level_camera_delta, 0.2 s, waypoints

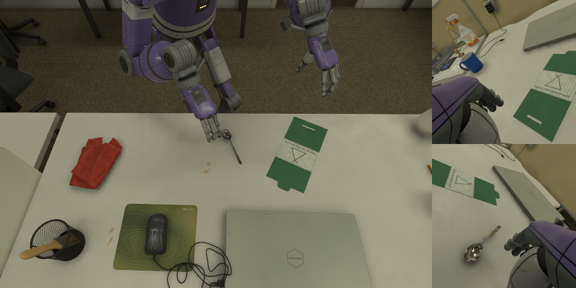R -36 651 473, -2 100 3, 54 3 -84, 96, tips 15 -11 123, 21 105 124, 4 106 125, -13 106 122. L 294 575 575, 0 100 0, -55 0 84, 96, tips 15 12 123, 21 -106 124, 4 -106 125, -13 -107 122. Base. Camera 718, -1 86 52, 100 1 0

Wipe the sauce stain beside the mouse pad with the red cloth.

R475489470500508500498t500503501i500495501m500496500r500496500 L500500500 B500500500
